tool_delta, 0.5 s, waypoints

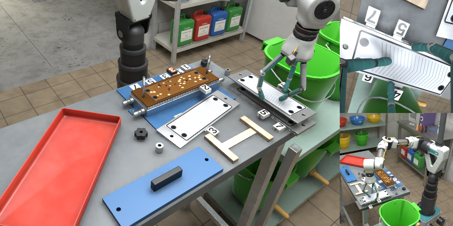R 361 536 764, -4 100 6, -48 -8 88, 62, tips 0 -17 194, 46 12 199, -46 13 199. Base. Camera 587, 4 63 77, 100 -7 0

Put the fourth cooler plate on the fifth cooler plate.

R500498526506500500485t500500500i465492493m535493493 B500500500
